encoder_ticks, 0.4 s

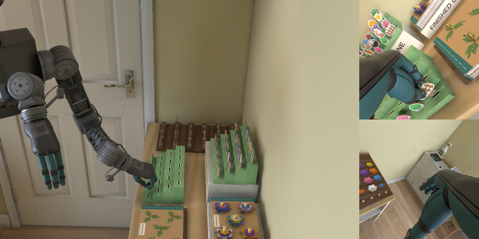R joints 99 6 -76 74 -120 91 -116, 611 69 463, 0 0 -100, 100 0 0, 96, tips 15 -12 123, 21 106 124, 4 106 125, -13 107 122. L joints -16 14 3 120 -31 -94 50, 359 440 68, -20 26 -95, -53 -84 -12, 0, tips 15 -40 124, 24 -55 125, 6 -52 125, -10 -43 56. Torso joints 507. Base. Camera 1518 -62 1151, -74 41 -53, 48 88 1
3172,2113,1179,2886,685,3087,730,96,15,-12,123,21,106,124,4,106,125,-13,107,122,1862,2211,2083,3417,1692,982,2619,0,15,-40,124,24,-55,125,6,-52,125,-10,-43,56,507,0,0,2048

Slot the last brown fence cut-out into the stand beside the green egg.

3172,2113,1179,2886,685,3087,730,96,15,-12,123,21,106,124,4,106,125,-13,107,122,1827,2236,2082,3440,1725,1029,2582,0,16,-51,120,23,-51,124,5,-44,121,-10,-43,56,507,0,0,2048
